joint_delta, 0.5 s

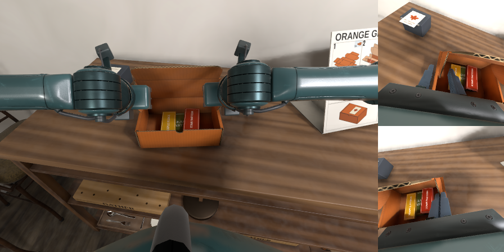R joints 92 39 -92 125 -138 87 88, 501 -116 149, 75 -2 -66, -1 -100 2, 2. L joints 96 39 -97 125 -137 82 90, 504 108 150, 76 -2 -65, -3 -100 -1, 36. Torso joints 333. Base. Head -4 45. Camera 110 -5 443, 71 -5 -71, -7 -100 0

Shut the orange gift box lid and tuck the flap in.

R499500499501496500502498 L521574523543540494458500 B500500500
